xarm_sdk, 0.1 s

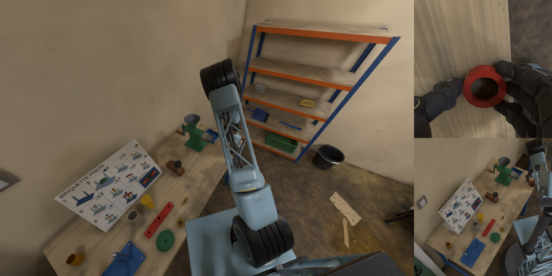R 654 -181 846, -1 -2 -100, -85 -53 2, 55, tips 0 -38 176, 30 25 177, 0 41 178, -30 27 178. Camera 18 183 1694, 67 -17 -72, -25 -97 0
arm.set_servo_cartesian([654.3, -181.3, 845.7, 178.6, -0.7, -57.8])
arm.set_gripper_position(308)
arm.move_thumb(0.0, -37.9, 175.7)
arm.move_index(30.3, 25.3, 177.4)
arm.move_middle(0.0, 40.6, 178.2)
arm.move_ring(-30.3, 26.6, 177.7)

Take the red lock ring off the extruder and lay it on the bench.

arm.set_servo_cartesian([653.4, -181.0, 844.6, 178.6, -0.7, -57.8])
arm.set_gripper_position(312)
arm.move_thumb(0.0, -38.2, 175.6)
arm.move_index(30.3, 25.7, 177.1)
arm.move_middle(0.0, 40.8, 178.2)
arm.move_ring(-30.3, 27.0, 177.4)
